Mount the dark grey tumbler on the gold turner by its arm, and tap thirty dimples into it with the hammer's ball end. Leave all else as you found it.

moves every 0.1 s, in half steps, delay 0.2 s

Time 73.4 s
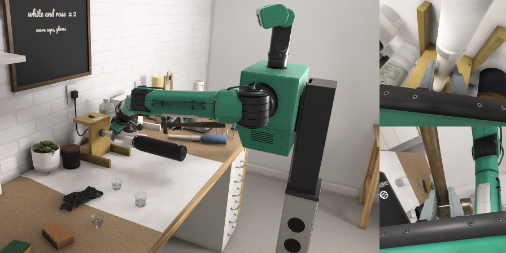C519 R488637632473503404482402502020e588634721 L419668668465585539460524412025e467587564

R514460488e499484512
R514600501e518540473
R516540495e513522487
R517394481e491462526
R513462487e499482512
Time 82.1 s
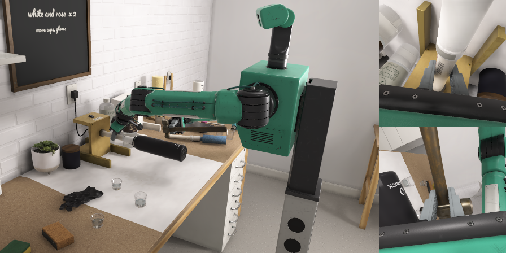C519 R489641631474503403483402501020e590637719 L419668668465585539460524412025e467587564

R514602498e516542472
R515538494e513522487
R518394483e491462526
R513462490e499484512
R514600498e516542472
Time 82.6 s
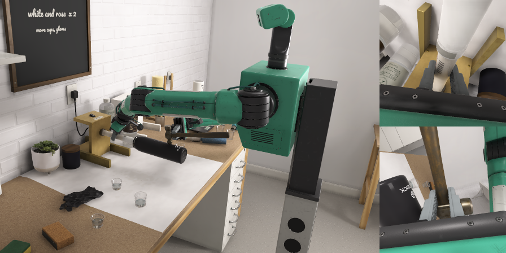C519 R493641630474502403482402503020e593638719 L419668668465585540459524412026e467587563

R515536494e511520488
R518394483e489460527
R513458490e499482512
R511604498e517542471
R504540498e505524484
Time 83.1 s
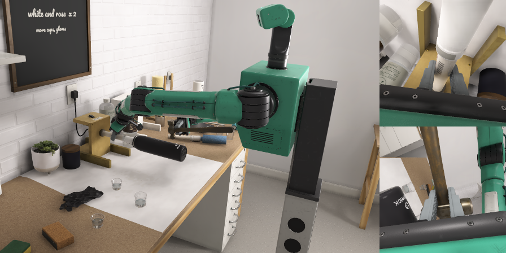C519 R496631628474503404482402502020e594633722 L419668668465585539460524412026e467587564

R496380492e469456527 L503496500503500500500
R479360494506500499500 L500498500512500494500
R465440503508498499500 L503496500524500491500
R438494515511496496500 L503498500533500487500e489528462
R422500523516496495500 L504498501535500484500
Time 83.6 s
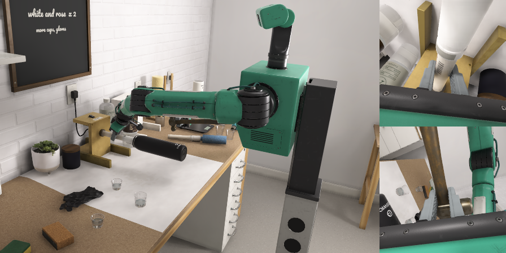C519 R495624627474505404482402500020e591629724 L419668669466584542460527412025e467588563

R427500523515498497500 L504498501535502484500
R448498516511500498500 L506498499532502484500
R474498508506500499500 L506498499532502484500
L506498499531500486500
L506498499520500490500
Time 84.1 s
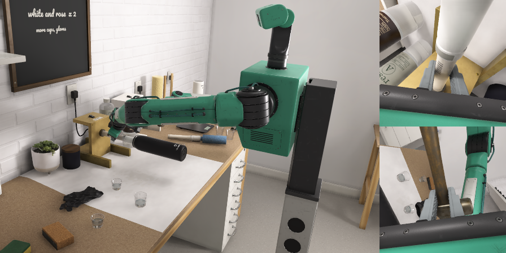C519 R479624632477516404479403489020e576625723 L419668669475573564465555424025e464595552

hold
hold
hold
hold
hold
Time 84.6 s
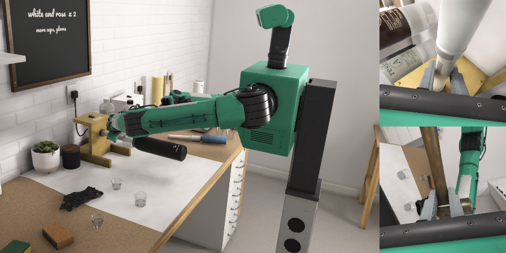C519 R478624633477517404479403488020e575624723 L419667670480565573469567432025e465601547

hold
R500496500497500500500 L504500495500500500525
R498496503494500501500
R495496506490502503500
R493496510488502503500
R492496511485502503500 L504496498495500504500
R490494513485502503500 L502498497485500506500e499474527
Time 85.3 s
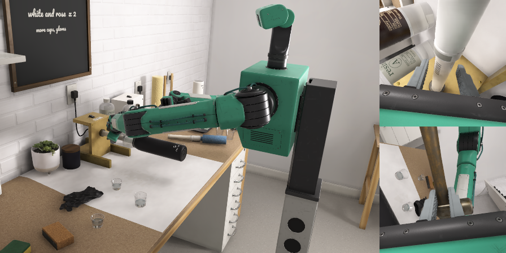C519 R477624634477513404480402491020e576626722 L419668669480565573469567432050e465602547

R493496510488502503500 L502498497472500514500
R498496506 L501498496461500518500
R502496501497500500500 L502498494457500520500
L500496493457498520500
L500496493466498515500
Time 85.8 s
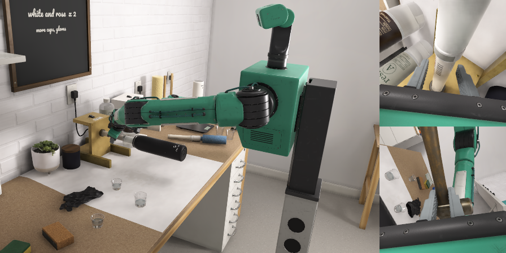C519 R475623637475503403482402502020e577631719 L419668669474575561464551422050e465593554

L499496494477498510500
L502498494488500506500
L501496496
hold
hold
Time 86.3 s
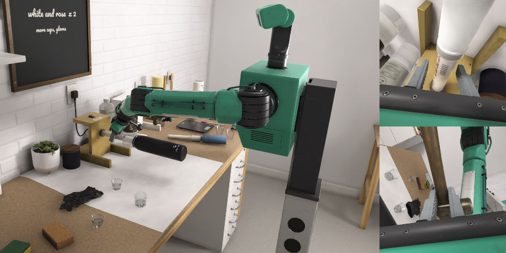C519 R475623637475502403482402502020e577631719 L419668669465585540460524412050e467587564

L504498498500500500460
L502498497500500500460
L502498497500500500464
hold
hold
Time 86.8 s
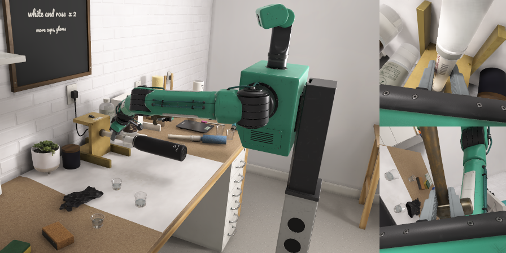C519 R475623637475502403482402502020e577631719 L419668669465585539460524412026e467587564

hold
R501514498e497502498
R504598505e507534478 Le502500507
R507656508e516560459
R515544494e510522487
R517392481e497462528
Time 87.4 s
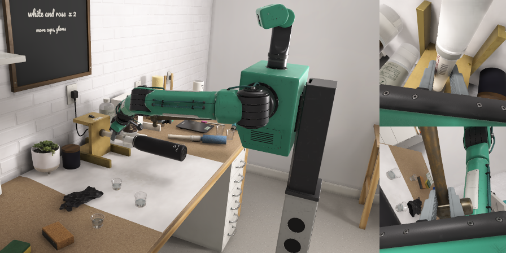C519 R474630638475503403483402502020e578633718 L419668668465585539459524412025e467586564

R511460488503500500500e499482514
R513590500e511536476
R515536494e511520488
R516394482e496464525
R514460488e502484511 L501498496
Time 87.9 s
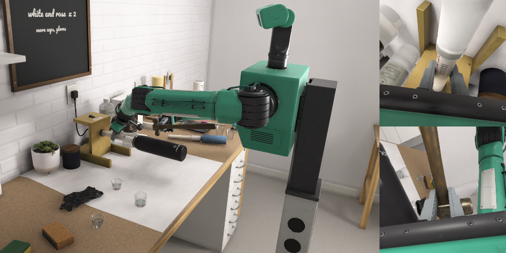C519 R478641637476502403483402502020e581637716 L419668669465585539460524412025e467586565

R514596498e514538475
R515536494e511522488
R517398481e496466525
R514462488e502484511
R514598498e515538474
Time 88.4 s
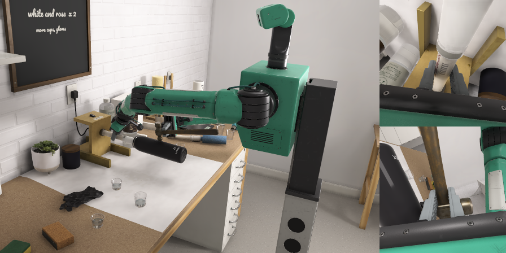C519 R481640636476501403482402503020e584638716 L419668669465585540459524412026e467586564

R515536494e511522488
R516380482e491460528
R512362481e483446535
R508440489
hold
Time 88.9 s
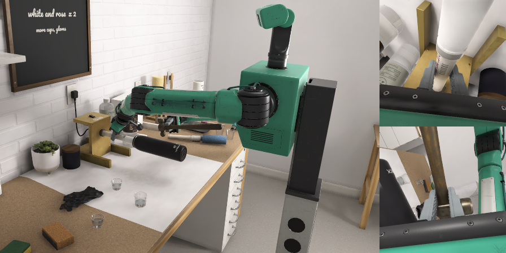C519 R484630633475502403482402503020e585634720 L419668669465585539459524412026e467586564

hold
hold
R503600502
R506670505500502500500e524566458
R515558494
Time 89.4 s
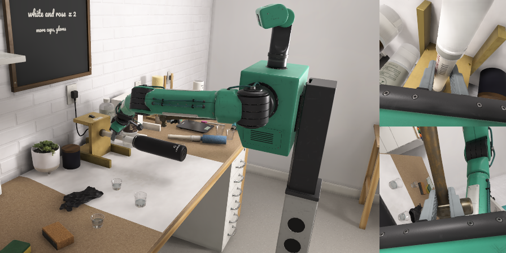C519 R485623632476502403483402502020e584631722 L419668669465585539459524412025e467586564

R516394482
R513458490
R514602498e515536477
R516536492
R516392482
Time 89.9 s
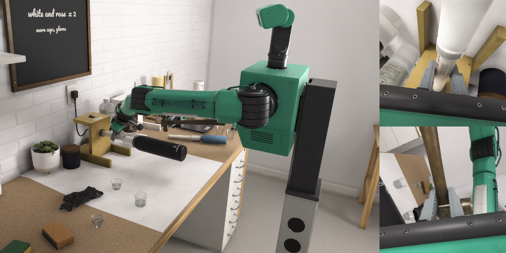C519 R487631632474503403483401501020e588634720 L419668668465585539460524412025e467586564

R513462490e500480513
R514600498e517536475
R516540495e511520488
R516394482e491462526
R511458488
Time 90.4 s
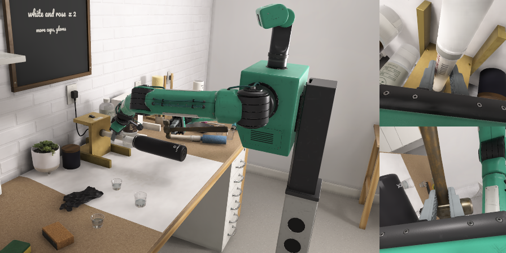C519 R491641631475502403483402502020e591637719 L419668668465585539459524412025e467586565

R514600498
R516538495
R518392483e490458530
R513460487503500500500e494478518
R514600498e517536475
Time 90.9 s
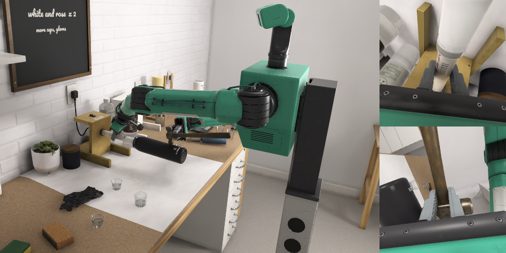C519 R494641629475501403482402503020e594639718 L419668668465585540459524412026e467586564

R515538494e513522487
R518396483e489460527
R514462488
R513600500
R504538498e507522485
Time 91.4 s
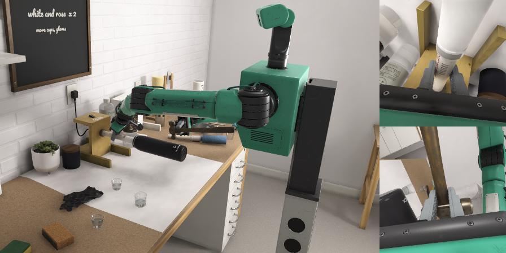C519 R497632627474502403482402502020e595634722 L419668669465585539460524412026e467586564

R494380491e468452529 L501496498503500500500
R476360495506500499500e448436538 L501498498512498494500
R461440505508498499500e446466514 L503498500526500489500
R434494520512496497500 L504498501534500485500
R418500525516496495500 L504498501534500485500
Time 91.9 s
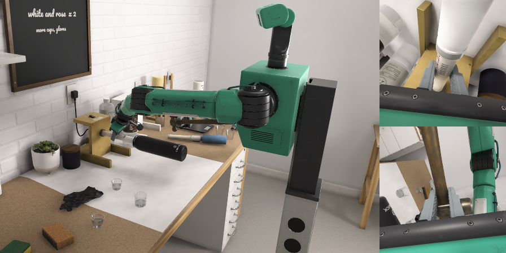C519 R497624627475504403482402501020e592629724 L419668669466584541460526412026e467586563

R423500525515498497500 L504498501534500485500
R444500518512500497500 L504498501534500485500
R471498508 L506498502534500485500
L506498499531500486500
L506498499520500490500
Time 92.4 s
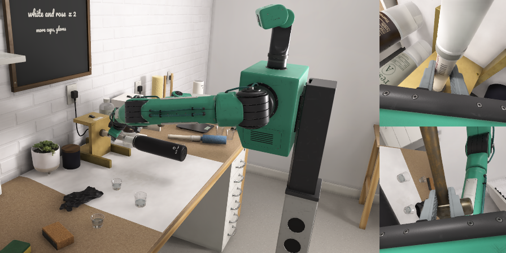C519 R479624632478516404479403489020e576625723 L419668669475573564465555424025e464595552

hold
R503496500
hold
hold
hold
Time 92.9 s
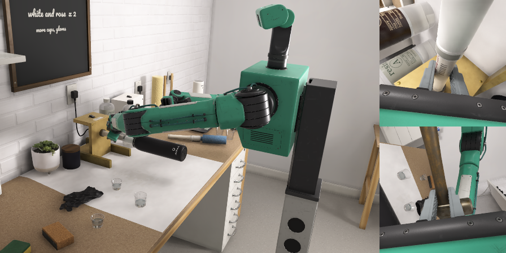C519 R478624633477517404479403488020e575624723 L419667670480565573469567432025e465601547

hold
hold
hold
hold
hold
hold
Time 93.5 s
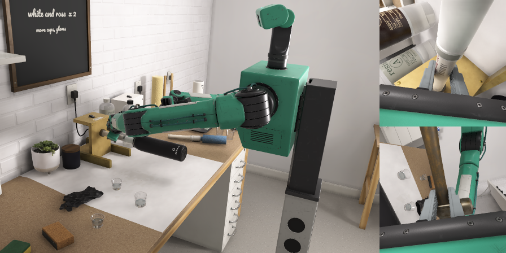C519 R478624633477517404479403488020e575624723 L419667670480565573469567432025e465601547

hold
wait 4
R498504509508500499500
R496512522519500495500
R492524544534500491500
R490534563550500488500e478424526
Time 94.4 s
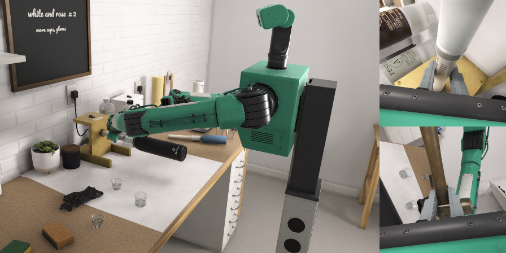C519 R477625634477521405478404484020e575623723 L419667670480565574469567433025e465601547

R486544585565500484500e472410527
R484548596573500483500e459408517
R483550605577502481500
R483546608579502479500
R485546609579500479500
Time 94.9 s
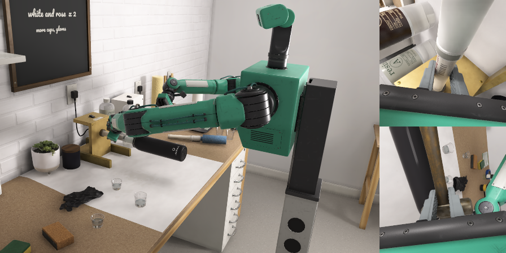C519 R474636654483568429467428439020e570605729 L419667670480565574469567433025e465601547

R485544609577500481500
R484544606568500484500
R485546599555500487500e454474478
R487562580537500491500e467498480
R491576558522500494500e476520482
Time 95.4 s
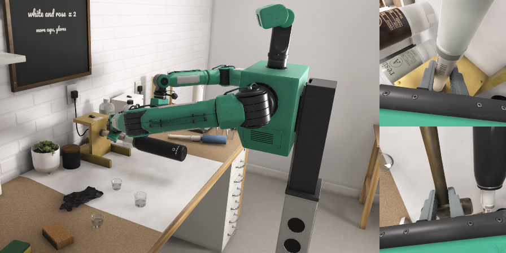C519 R469649683497599485459485410020e558590727 L419667670480565574469567433025e465601547

R499598532e482542481
R500606513503500500500e483550479
R503610500e483554477
R504600495e485552476
R505586494e487546477
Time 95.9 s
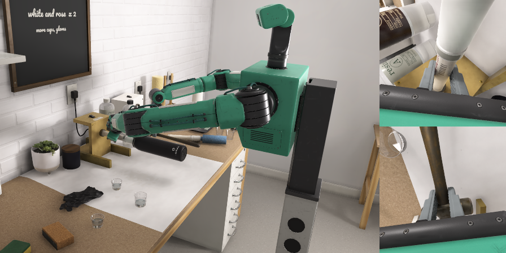C519 R466673694500600500458500409020e553594723 L419667670480564574469567433025e465601547

R502568494
R501550496
R502534497
R502518497
R502506497
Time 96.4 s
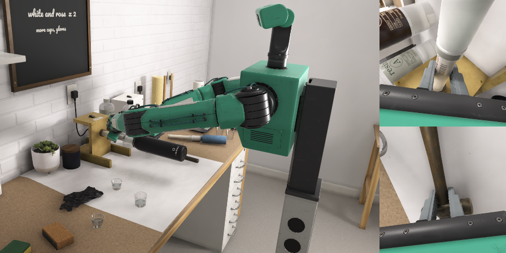C519 R466692694500600500458500409020e551605719 L419667670480565574469567433025e465601547

R502500497
hold
hold
hold
R501498498502500501540 L502500497500502500540
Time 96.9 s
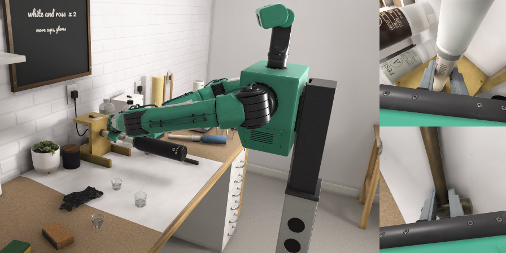C519 R467695694500600499458500409020e551607718 L419667670480565574469567433025e465601547

hold
hold
L503494500
hold
hold
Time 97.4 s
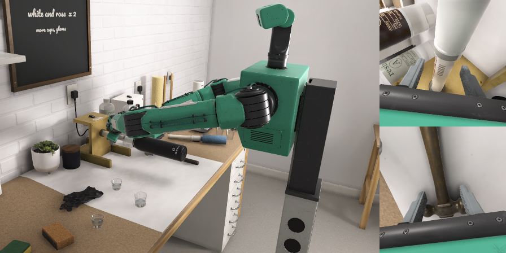C519 R467695694500600500458500409060e551607718 L419668670480565574469567433065e465602547

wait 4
R501494498 L504496495
R501486498 L506490489
R501474498 L507484480e493484487
R502460497 L510474470e489474472
R502444497 L513466460
R502424497 L516456449
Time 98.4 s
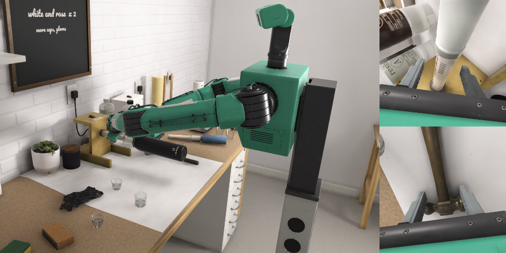C519 R467692694500600500458500409060e551606718 L420666668480565574469567433065e464600545

R501410498e502458514 L520450440
R501402498e496452512 L525444434
R504396498e500450513 L529442426
R511394498 L532442421
R522398501 L532440421
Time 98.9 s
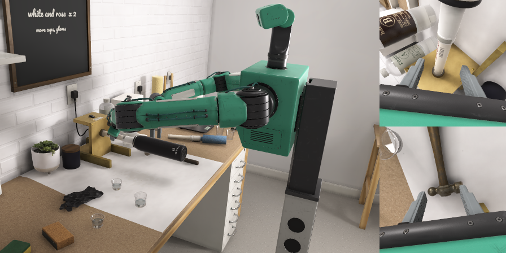C519 R467673694500600500458500409060e553596723 L424655655480564574469567433065e460590529

R541406506 L532444429
R557420508 L528456441e506470442
R564434511e548472529 L520468457e508478460
R563452510e545472524 L512480474
R547466508e535482517 L507490488
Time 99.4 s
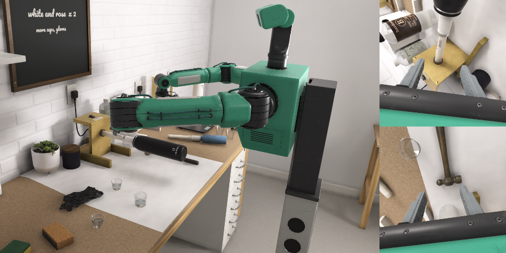C519 R474648695499600500458500409060e561585729 L430641637480564574468567433065e461580508

R530482503 L505498496
R514490501
L501500498500498500500
hold
hold
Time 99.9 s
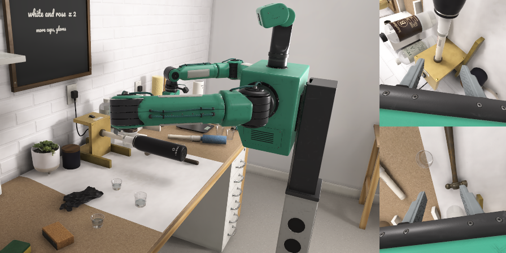C519 R484640697500600500458500409060e570581734 L432639633480565574469567433065e462578504

hold
hold
R503498500
R502498501
hold
hold
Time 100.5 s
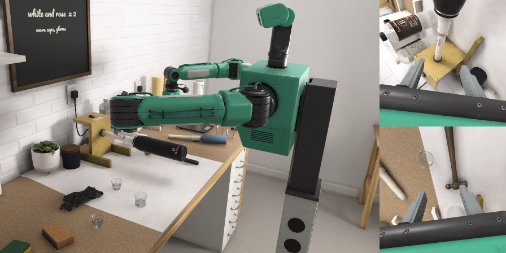C519 R484640697500600500458500409060e570581734 L432639633480565574469567433065e462579504

hold
hold
hold
hold
hold
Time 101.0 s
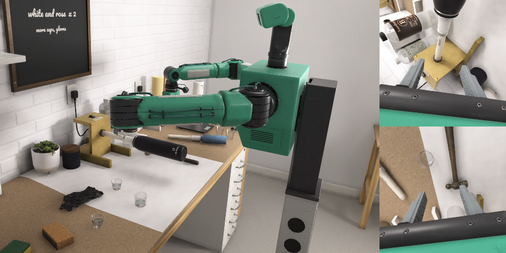C519 R484640697500600500458500409060e570581734 L432639633480565574469567433065e462579504

hold
hold
hold
hold
hold
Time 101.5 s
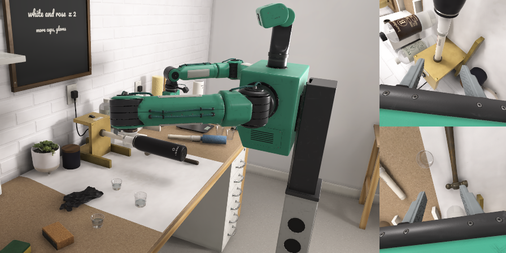C519 R484640697500600500458500409060e570581734 L432639633480565574469567433065e462579504

done
